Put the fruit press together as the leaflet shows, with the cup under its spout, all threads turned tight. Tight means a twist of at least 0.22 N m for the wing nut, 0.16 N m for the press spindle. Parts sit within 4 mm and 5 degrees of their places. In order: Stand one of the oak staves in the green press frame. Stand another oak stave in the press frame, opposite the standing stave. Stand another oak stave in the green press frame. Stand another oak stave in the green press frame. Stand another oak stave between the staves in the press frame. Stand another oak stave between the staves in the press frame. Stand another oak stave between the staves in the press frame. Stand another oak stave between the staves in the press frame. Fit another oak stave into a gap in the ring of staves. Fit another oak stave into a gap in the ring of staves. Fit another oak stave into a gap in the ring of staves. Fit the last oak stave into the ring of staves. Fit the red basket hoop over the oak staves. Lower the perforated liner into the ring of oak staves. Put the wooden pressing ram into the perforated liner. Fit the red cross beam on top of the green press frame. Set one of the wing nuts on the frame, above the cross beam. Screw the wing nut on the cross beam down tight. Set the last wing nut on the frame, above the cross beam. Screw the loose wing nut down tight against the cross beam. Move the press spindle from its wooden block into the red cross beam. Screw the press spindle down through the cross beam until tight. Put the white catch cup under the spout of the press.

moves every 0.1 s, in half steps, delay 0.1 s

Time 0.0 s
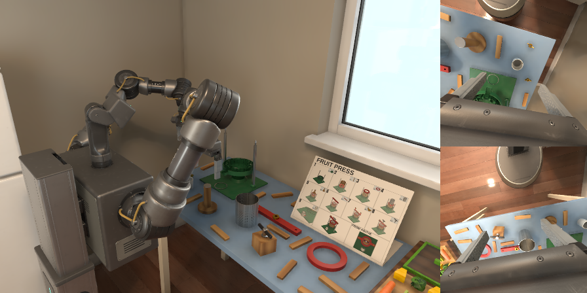C523 R488641513500600500433500574110e496559447 L461661626500600500433500574110e400585608

hold
R500498500 L500498500
R500492500e500492500 L500492500e500492500
R500482500e500482500 L500482500e500482500
R498474499e500472500 L500474500e500472500
R498466499e500466500 L498466499e500466500
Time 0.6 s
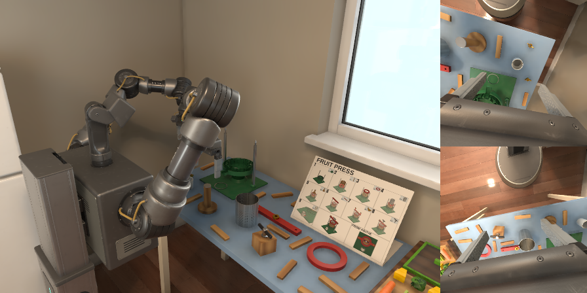C523 R488638514500600500433500574110e496556447 L461658626500600500433500574110e400582608

R500460500e500460500 L498458499e500460500
R500452500e498456499 L501450498e501454498
R500444500e495452497 L500444500e500450496
R500446500e497454498 L500448500e502452497
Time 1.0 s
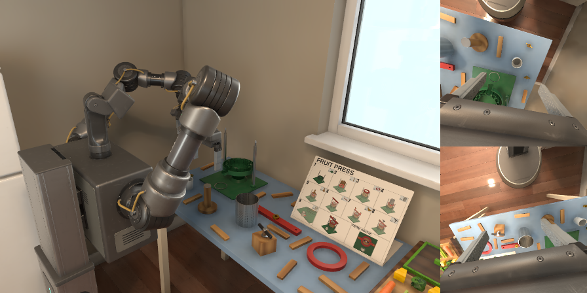C523 R488631514500600500433500574110e496549446 L461651626500600500433500574110e400576608

R500454500e500456500 L500454500e500456500
R500458500e502456501 L500458500e500458500
R500458500e500456500 L500458500e499456502
R500454500e500456500 L500456500e500454500
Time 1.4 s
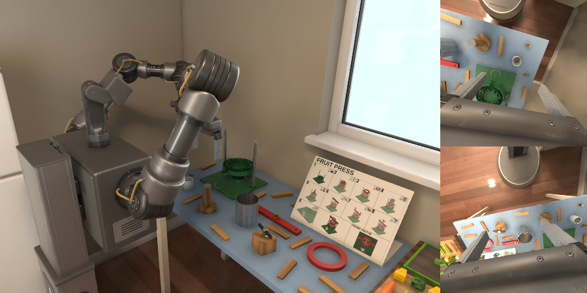C523 R488621513500600500433500574110e495540446 L461641626500600500433500574110e400566607

R498454499e500456500 L500452500e500454500
R500454500e500454500 L500454500e500456500
R501454498e500454500 L500454500e500456500
R500456500e500456500 L500458500e499456502
